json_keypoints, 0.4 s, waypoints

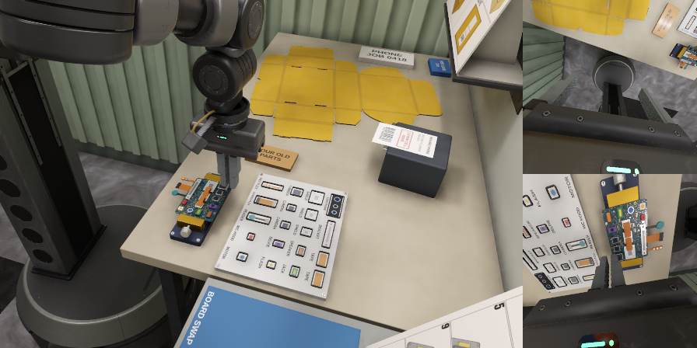R 485 -196 58, 1 1 -100, -100 8 -1, 6. L 362 136 308, 0 0 -100, 0 -100 0, 110. Base. Camera 637 -710 530, -14 75 -65, 98 21 4
{"right": {"points": [484.0, -197.1, 178.2, 498.4, -197.3, 58.4, 472.6, -195.1, 58.1]}, "left": {"points": [362.3, 136.5, 428.4, 362.2, 71.4, 308.4, 362.1, 201.4, 308.4]}, "base": [0.0, 0.0, 0.000]}

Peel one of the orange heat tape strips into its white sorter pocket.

{"right": {"points": [452.1, -204.1, 172.3, 466.1, -204.7, 52.3, 438.3, -202.2, 52.3]}, "left": {"points": [362.4, 136.3, 428.2, 362.5, 71.3, 308.2, 362.3, 201.3, 308.2]}, "base": [0.2, 0.0, 0.001]}
